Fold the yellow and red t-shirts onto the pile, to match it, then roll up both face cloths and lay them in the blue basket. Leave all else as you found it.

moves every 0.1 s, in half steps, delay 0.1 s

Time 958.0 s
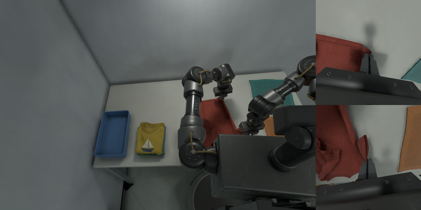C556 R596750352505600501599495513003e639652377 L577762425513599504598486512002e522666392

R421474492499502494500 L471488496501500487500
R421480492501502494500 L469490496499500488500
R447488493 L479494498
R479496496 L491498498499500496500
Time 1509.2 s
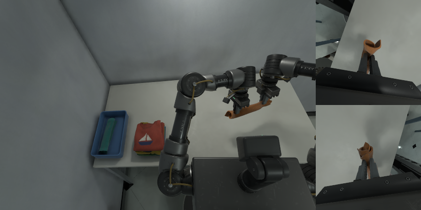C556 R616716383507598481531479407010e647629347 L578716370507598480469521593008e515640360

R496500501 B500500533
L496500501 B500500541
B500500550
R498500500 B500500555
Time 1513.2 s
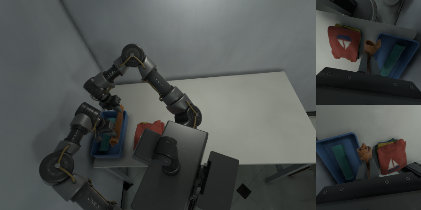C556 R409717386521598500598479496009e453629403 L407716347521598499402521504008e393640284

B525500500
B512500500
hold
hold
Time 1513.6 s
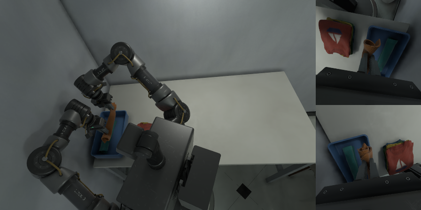C556 R398717391521598500598479496009e443629407 L396717351521598499402521504008e383640288

hold
R498500500
hold
hold
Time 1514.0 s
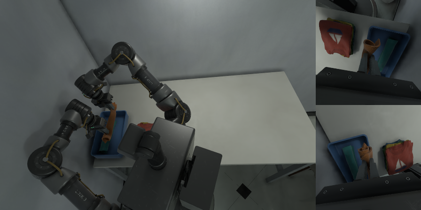C556 R399716391520598500598480496009e443629407 L397716351521598499402521504008e383640288

hold
R523518495500498498500 L525518495e493506497
R545538491 L549538490500498498500e485520497
R557552488499498496500 L561552487499498496500e480532500
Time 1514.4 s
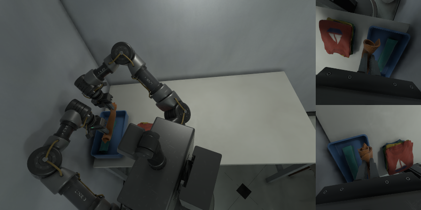C556 R400717390521598500598479496009e443629408 L398717351521598499402521504008e383640288

R551550491499498496500 L555550490499496496500
R543548491 L547548492499496496500
R538546494499498496500 L540546494
R534546497499498496500 L534546495499498496500
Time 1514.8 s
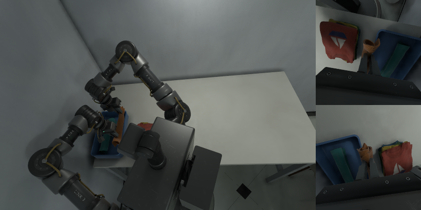C556 R410727388523597500597477497009e446634415 L409727349523597499403523503008e379647289

R530546498499498496500 L528546498
R522544499499498496500 L522544499499500496500
R514542499 L514542499
R504538499 L504538499
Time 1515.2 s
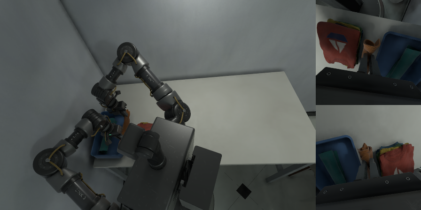C556 R416736388525597500597475498009e445640419 L415736349525597499403525502008e378654291

R494534499 L494534499
R484522499 L484522499
R474510501e481504486 L473510499
R467502501e482498481 L465502501
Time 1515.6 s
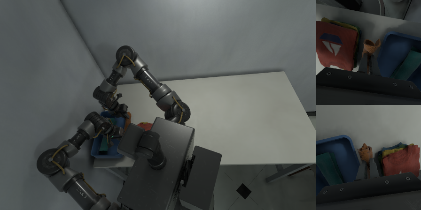C556 R415743388526597500597474498009e442645419 L414743349525597499403525503008e376659292

R465498501e479498480 L464500502
R467500501 L467500501
R472500502500500502500 L472498502500498502500
R476500501 L476500501
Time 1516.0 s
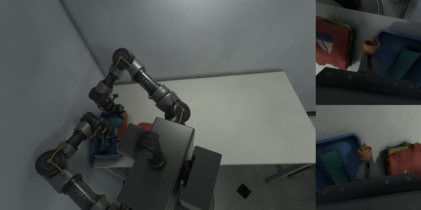C556 R409743388526597500597474498009e438644416 L408743349525597499403525503008e375659291

R478498501499498504500 L476498501501498504500
R480498500499498504500 L480500500
R482500500 L482500500499500504500
R488500501500500502500
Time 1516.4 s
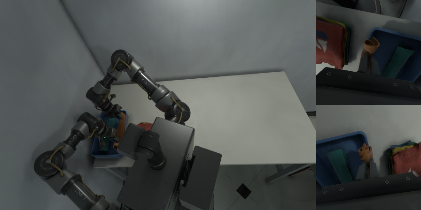C556 R404743388524597499597476498009e437645414 L403743349524597500403524502008e375658290

hold
L500500500500498500500
hold
hold
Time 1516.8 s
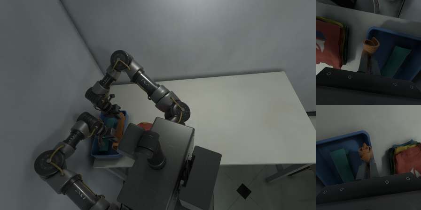C556 R402743389522597499597478497009e436645414 L401743349522597499403522503008e375658290

R494504501500498502500 L494504499500500502500
R490510500501498504500 L490510500501498504500
R488516501499498504500 L488516501501498506500
R488518501499500504500 L488518501
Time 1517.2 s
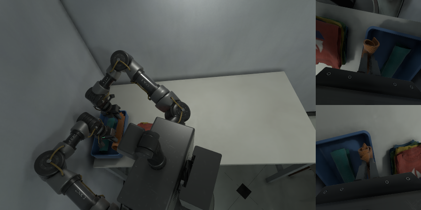C556 R401744389521598500598479498009e436646414 L400744349521598500402521503008e375658290

R490520500499500504500e496526511 L490520500501500504500e503504504
R492524500501498504500e495532513 L492524500499500504500
R494528501501498504500 L494526499
R494528501 L494528501501498504500
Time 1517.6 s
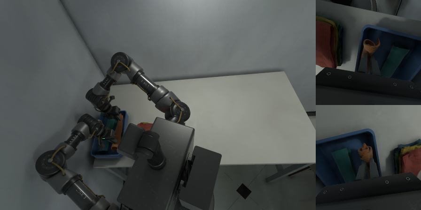C556 R400748389519598499598481498009e434650415 L398748349519598500402519503008e375659291

R496528499 L494528499
R496526499 L496526499
R496524499500500502500 L496524499
R494520501 L494522501
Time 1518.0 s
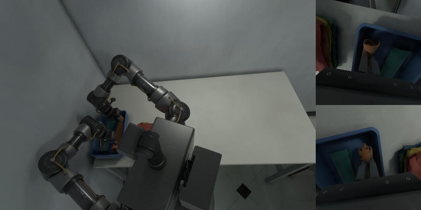C556 R398754389518598500598482498009e433655416 L397754349517598500402517502008e374663292

R492518502 L492518500
R486516501 L488514501
R482514500 L482512500
R480510500 L480512500
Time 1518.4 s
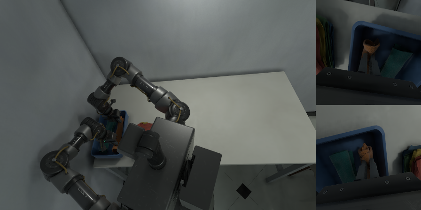C556 R397758389518598500598482497009e431658415 L396758349517598500402517502008e374666292

R480510500501498504500 L480510500498500502500
R480508500 L480508500499500504500
R480508500499498506500 L480508500499500506500
R478506501499500506500 L478506501501498506500
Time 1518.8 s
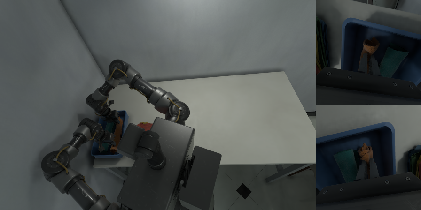C556 R393760389516599500599484498009e429660414 L392760349516599500401516503008e374667292

hold
R494500501 L494500499
L500500500498500502500
L500500500
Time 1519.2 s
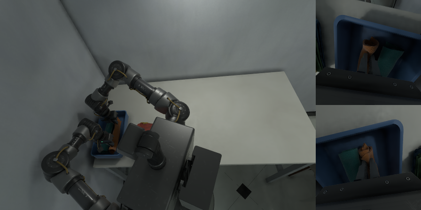C556 R390761389514599500599486498009e428661413 L389761350514599500401514502008e373667292

hold
R500500500
hold
R500502500501500504500 L500502500501500504500
R502506500500500510500 L502504500500500510500
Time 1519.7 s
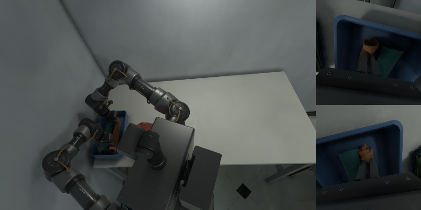C556 R390761389514599500599486498009e428661413 L389761350514599500401514502008e374667293

R502506500501500514500 L502506500501500514500
R502506500501498514506 L502504502501500514507
R502502500500500510500 L502502500500500510500
R502502500499500504510 L502502500499500504510
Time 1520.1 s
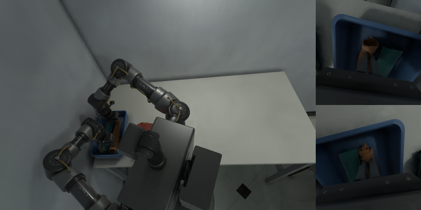C556 R390762389507600500600493498009e431661416 L389762350507600500400507502009e375667294

R500500500
R500500500500500502497 L500500500500500502497
hold
R502500500500500502500
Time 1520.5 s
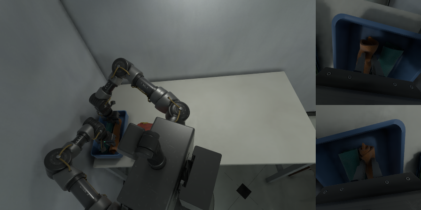C556 R390762389505600500600495498019e432661418 L389762350504600500400504502019e376666295

R502500500500500502504 L500500500500500502504
R500500500500500502507 L500500500500500502507
R500498500500500502500 L502498500
R502496500499500504500 L502496500498500502500
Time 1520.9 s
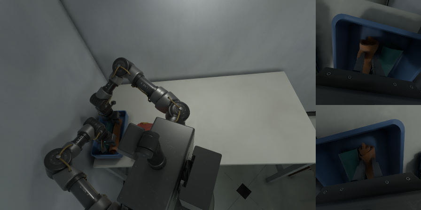C556 R390762389503600500600497497023e432661418 L389762350503600500400503502023e376666295

R502492498 L502492500499500504500
R502486500500500502505 L502488500501500504504
R502480500500500502500e505480497 L502480500
R502472500 L502474498500500502500
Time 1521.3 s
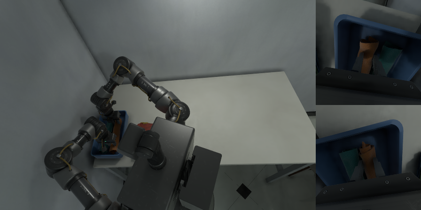C556 R391761389501600500600499497028e434660419 L389761350501600500400501503027e377665295

R502466500500500502500 L502466500e510468498
R502460502500500502503 L504460501500500502504
R504456501 L504454501
R504450499 L504450499
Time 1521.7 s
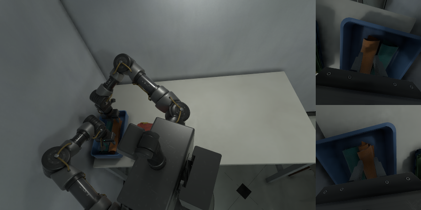C556 R391755389500600500600500498031e436655419 L390755350500600500400500502031e378659294

R504462497 L502462500
hold
hold
hold
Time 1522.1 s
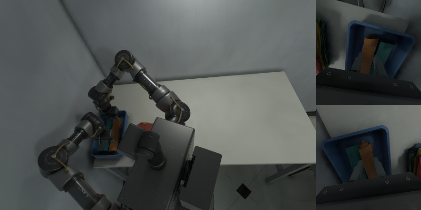C556 R392747389499600500600501497031e438651419 L391747350499600501400499502031e379655293

hold
R506474499500500498510 L508476498500500498509
R512450498500500498519 L514450497498500498518
R518434498 L518434498
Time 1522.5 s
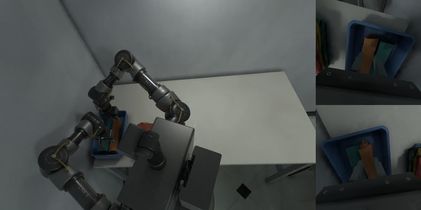C556 R392746389500600500600500497031e439650419 L391746350500600500400500502031e379654293

R522436499500500500527e531456500 L522436497500502500528
R522436497500502500500e533454499 L522438495500504500500
R522438495500504500515e530458498 L518438490500504500516
R525438491500506500500 L517438484500506500500
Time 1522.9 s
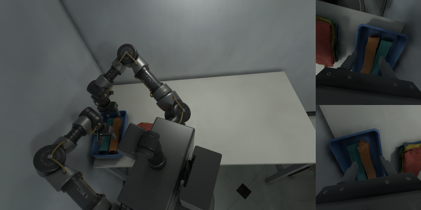C556 R396733389500600500600500497065e445641419 L395733349500600500400500504065e382646291

R527436490500506498516 L518436480500506500516e513452477
R530436488500508498500 L519436475500506500500e522438469
R532436485500506500516 L520436469500506498516e523434464
R533438483500506500500 L521438463500506498500
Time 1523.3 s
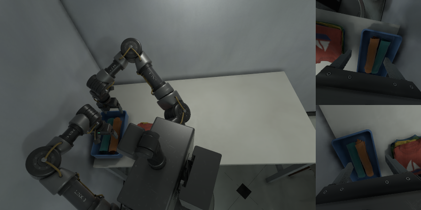C556 R401721387500600500600500493095e451634419 L398721346500600500400500507095e385636286

R533440481500506500500 L519440463500506500500
R522462487 L511462475
L504486491
L500500500
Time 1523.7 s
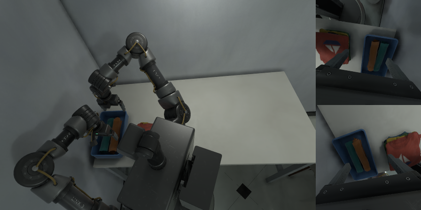C556 R407710384500600500599500489110e458628418 L402710339500600500401500511109e387627279

hold
hold
hold
R502498498
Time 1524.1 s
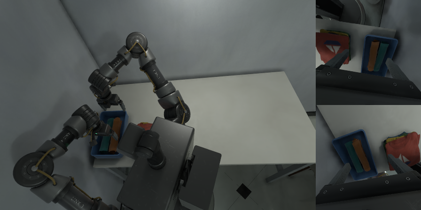C556 R407710384500600500599500489110e458628418 L402710339500600500401500511109e387627279

R502498498 L502500500
hold
R500500498
hold
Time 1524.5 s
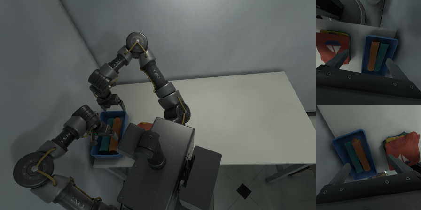C556 R407710384500600500599500489110e458628418 L402710339500600500401500511109e387627279

hold
hold
B499500498
B497500492
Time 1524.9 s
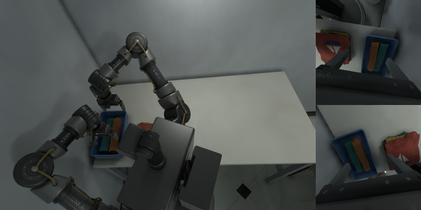C556 R407710384500600500599500489110e457628418 L402710339500600500401500511109e387627279

B493500482
B488500471
R506498501 L504498501 B484501461
B481501452
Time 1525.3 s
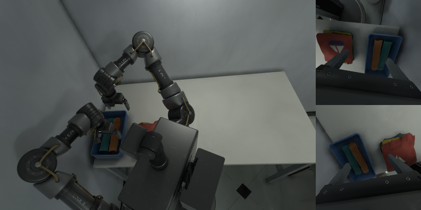C556 R415710387501600500599499483110e466628418 L408710343500600500401500517109e389627282

R504498501 L504498501500502500500 B478501445
B475501439
B473502431
B470502425
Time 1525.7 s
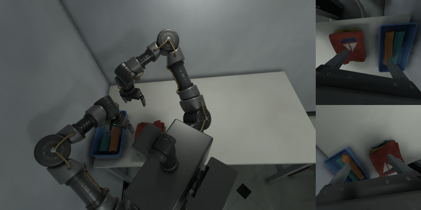C556 R441710393500600499595500467110e494628417 L426710351500600500406501534109e397627294

R504498499 B468502421
R504498499500502500500 B466503418
B466503415
B465503415
